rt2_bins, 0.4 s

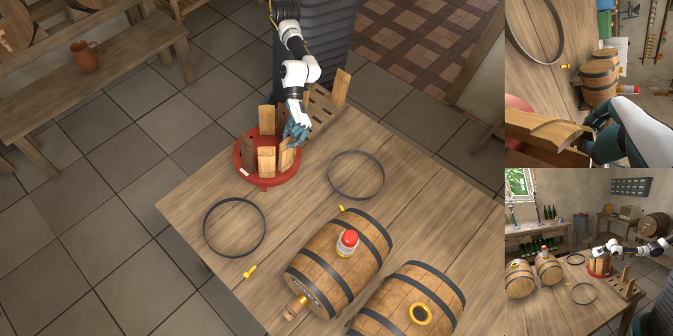R 656 -418 953, 29 -64 -71, 91 41 -1, 8, tips 15 36 124, 23 58 125, 6 58 125, -10 43 56, -22 42 51. Base. Camera 1273 -716 1909, -50 14 -85, 34 94 -5

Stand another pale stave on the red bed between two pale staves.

0 129 127 125 131 128 133 255 128 128 128 128 128 128 128 128 128 128 128 128 128 128 128 128 128 128
